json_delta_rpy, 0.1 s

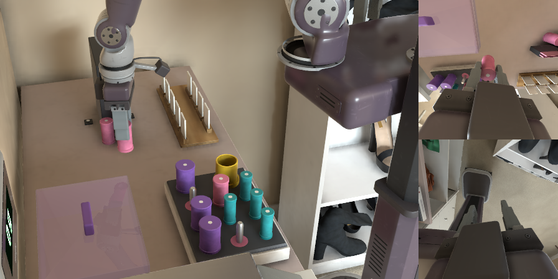R 258 -114 1076, -1 0 -100, 34 -94 0, 56. L 223 526 959, 0 -1 -100, 90 -44 0, 33. Base. Camera -773 819 1616, 75 -37 -56, -44 -90 0

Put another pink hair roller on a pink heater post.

{"left": {"position": {"x": -20.5, "y": -9.0, "z": 1.8}, "rotation": {"roll": 0.4, "pitch": -0.2, "yaw": 2.6}, "grip": 0.00}}
